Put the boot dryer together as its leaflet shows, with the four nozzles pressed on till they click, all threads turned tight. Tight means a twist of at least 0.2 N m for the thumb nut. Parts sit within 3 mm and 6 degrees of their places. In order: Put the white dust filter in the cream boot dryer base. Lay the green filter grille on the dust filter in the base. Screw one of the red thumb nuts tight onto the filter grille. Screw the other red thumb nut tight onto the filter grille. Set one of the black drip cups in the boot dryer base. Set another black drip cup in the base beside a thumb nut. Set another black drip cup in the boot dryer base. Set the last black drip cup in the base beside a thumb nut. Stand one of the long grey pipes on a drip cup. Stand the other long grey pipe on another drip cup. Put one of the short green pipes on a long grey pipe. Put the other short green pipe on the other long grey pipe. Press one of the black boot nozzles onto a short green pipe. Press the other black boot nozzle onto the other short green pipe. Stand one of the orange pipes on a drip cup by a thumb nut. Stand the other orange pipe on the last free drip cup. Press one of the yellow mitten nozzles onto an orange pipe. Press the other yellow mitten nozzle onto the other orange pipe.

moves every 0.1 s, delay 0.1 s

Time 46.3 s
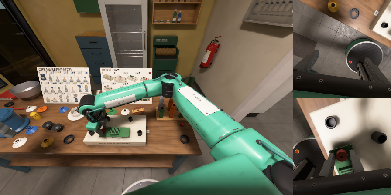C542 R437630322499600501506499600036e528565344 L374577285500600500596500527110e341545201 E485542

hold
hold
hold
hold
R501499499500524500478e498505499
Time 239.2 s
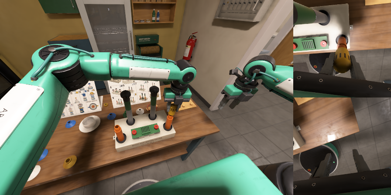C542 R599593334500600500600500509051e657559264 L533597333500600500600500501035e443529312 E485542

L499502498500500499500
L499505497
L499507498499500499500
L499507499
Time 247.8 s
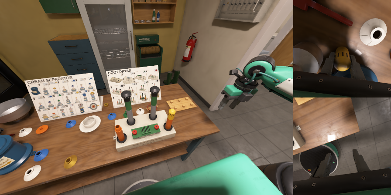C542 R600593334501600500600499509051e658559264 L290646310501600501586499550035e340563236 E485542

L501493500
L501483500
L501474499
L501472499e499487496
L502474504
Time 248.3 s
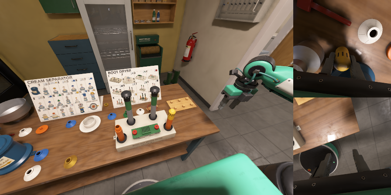C542 R600593334501600500600499509051e658559264 L290640310501600501586499550035e340561234 E485542

L505477514
L516479525
L531478533
L545477534
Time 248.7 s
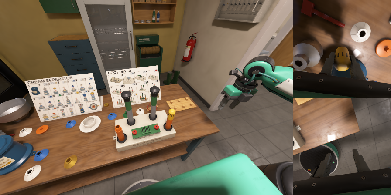C542 R600593334501600500600499509051e658559264 L293631315501600501586499550035e340558237 E485542

L554477530e502488510
L559479525500500500500
L561480522
L562481518
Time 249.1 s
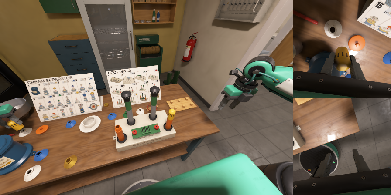C542 R600593334501600500600499509051e658559264 L314622329500600501586500550035e341553240 E485542

L564482516e503491510
L565483514e504490512
L566483511e505489515
L566484508
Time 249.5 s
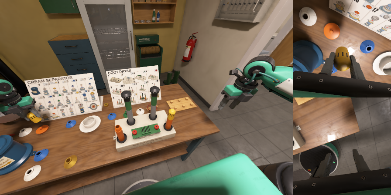C542 R600593334501600500600499509051e658559264 L340615336500600501586500551035e342549243 E485542

L566484507500500500500
L566486504
L567486503e509491522
L566487500e511488524
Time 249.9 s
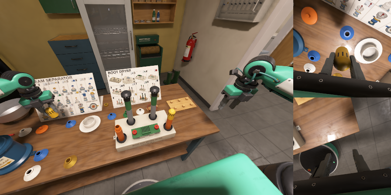C542 R600593334501600500600499509051e658559264 L367608339500600501586500551035e344546249 E485542

L566486498e512487524
L566488496
L567488494
L567489491
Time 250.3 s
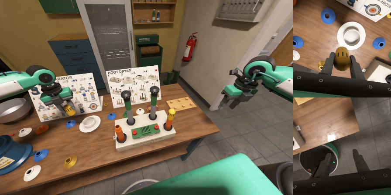C542 R600593334501600500600499509051e658559264 L395603339500600501586500551035e349541258 E485542

L565489488e520486529
L564490485
L565491481500500500500
L564492478
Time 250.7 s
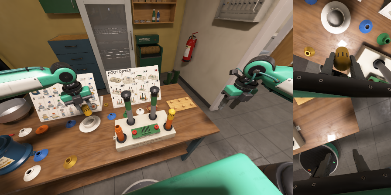C542 R600593334501600500600499509051e658559264 L423599335500600501586500551035e356536270 E485542

L561493475
L558495471e528487527
L554496469e529486525
L545497470
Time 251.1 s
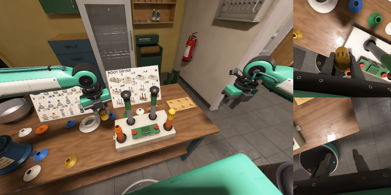C542 R600593334501600500600499509051e658559264 L449597325499600500586500551035e367531282 E485542

L532498476
L518499484
hold
hold
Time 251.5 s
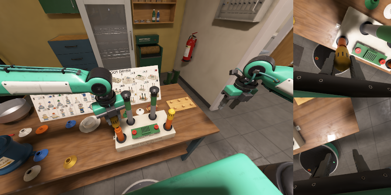C542 R599593334500600500600500509051e657559264 L463596315499600500586500551035e375528288 E485542

hold
L500499499
L500500498
L499503498500500498500
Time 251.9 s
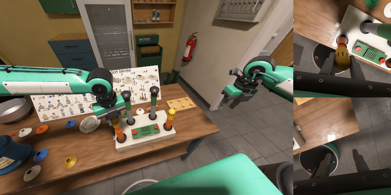C542 R600593334501600500600499509051e657559264 L464596315500600500586500551035e375528289 E485542

L499506498500500497500
L499507498
L499509499
L499512499
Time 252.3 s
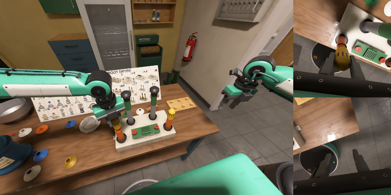C542 R600593334501600500600499509051e658559264 L464598315502600500586498551035e374530288 E485542

L499513499
L499512499
L500512499
L500511499
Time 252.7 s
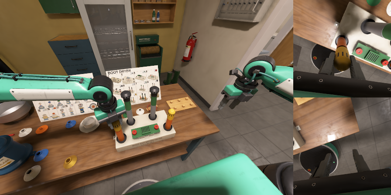C542 R600593334500600500600499509051e657559264 L464603315502600500586498551035e374532289 E485542

L500512498
L499511499
L499505499
L500501499
